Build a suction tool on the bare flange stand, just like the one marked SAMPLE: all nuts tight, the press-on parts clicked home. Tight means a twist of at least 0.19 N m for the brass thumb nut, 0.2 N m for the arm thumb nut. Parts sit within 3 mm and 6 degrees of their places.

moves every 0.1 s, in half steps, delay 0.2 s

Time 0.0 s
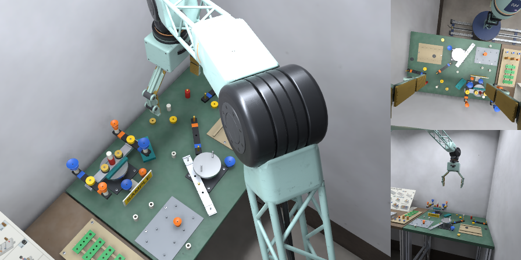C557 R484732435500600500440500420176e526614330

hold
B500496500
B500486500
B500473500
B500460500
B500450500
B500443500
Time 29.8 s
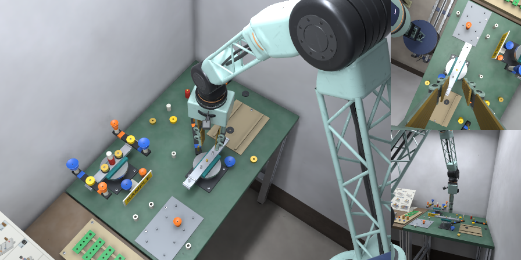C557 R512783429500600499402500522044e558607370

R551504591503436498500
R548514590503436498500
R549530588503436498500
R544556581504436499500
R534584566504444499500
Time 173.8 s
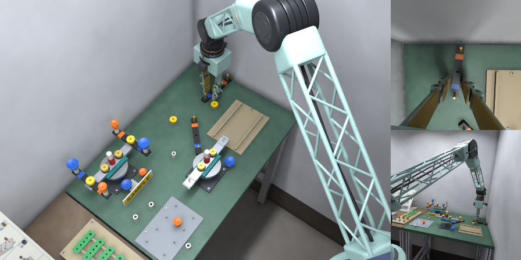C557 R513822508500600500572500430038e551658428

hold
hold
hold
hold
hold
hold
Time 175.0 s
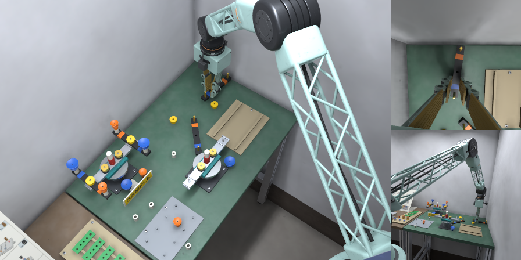C557 R513817507500600500572500430023e552656426

R498376494499508498500
R493380478499520498500
R487388456499530498500
R479412422499540498500
R472440396497546499500
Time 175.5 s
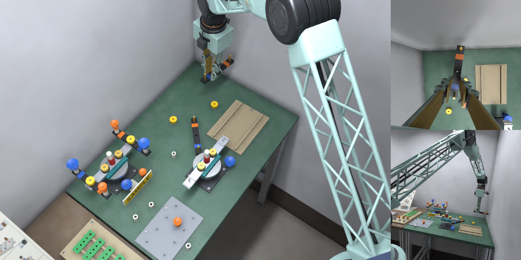C557 R513785505499600501564501423023e557636411

R469470381496550498500
R467488375494550499500
R466500374494550499500
R467500375496550501500
R467500375496548501500
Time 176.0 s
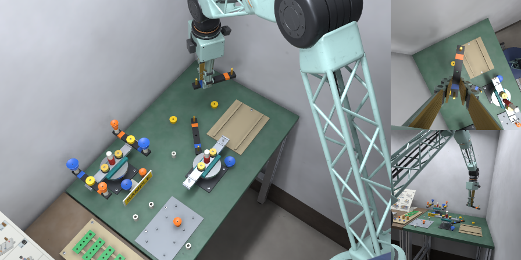C557 R506774480500600502530502405023e555622394

R467500375496548501500
R466500374496550501500
R466500374494550499500
R467500375494550499500
R469502374496548501500
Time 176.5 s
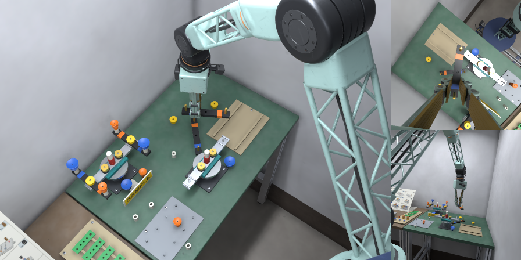C557 R497774444500600502480502402023e552609372

R467506375496544501500
R468518377496538501500
R472542394496526501500
R478564413494514502500
R486570447
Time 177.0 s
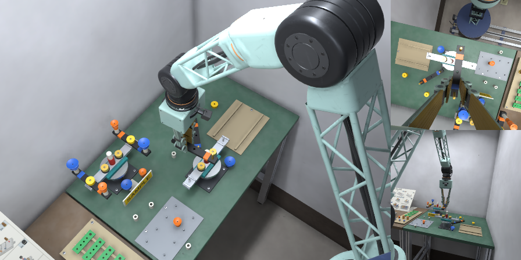C557 R489776414500600503445502416023e549605358

R492560474
R497536492
R501516497
R502502499
hold
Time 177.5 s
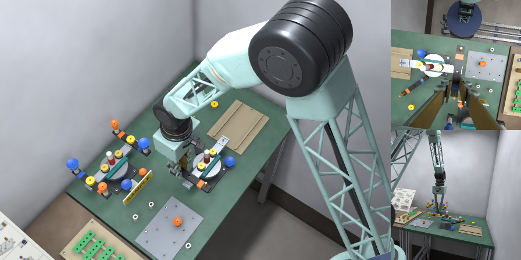C557 R486790402500600500440500420023e539609359

hold
hold
hold
R500502500
R500504500
R500506500
